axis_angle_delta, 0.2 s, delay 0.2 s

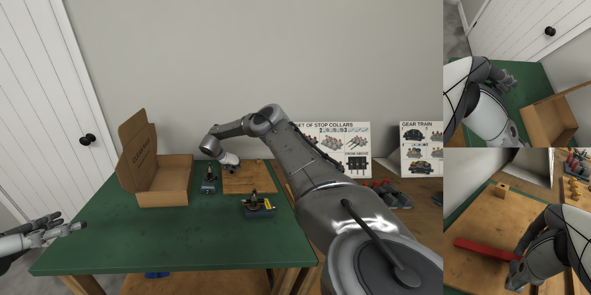R 698 -515 30, 24 -18 -95, -59 -81 0, 1, tips 18 38 122, 19 62 123, 7 48 68, -11 47 60. L 519 90 257, 43 -86 -29, -77 -51 37, 104, tips 9 10 133, 25 -112 135, 6 -113 135, -11 -113 131. Base. Camera 131 -53 573, 72 -50 -49, -57 -82 0

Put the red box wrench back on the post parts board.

right position: 0.0 -0.1 -1.3; rotation: -0.46 -0.78 -0.42 7.0; gripper: 0.0; thumb: 0.3 2.3 -1.1; index: 0.5 -2.2 -1.4; middle: 0.0 0.0 0.0; ring: 0.0 0.0 0.0
left position: 0.0 0.0 0.0
base: 0.0 0.0 0.0
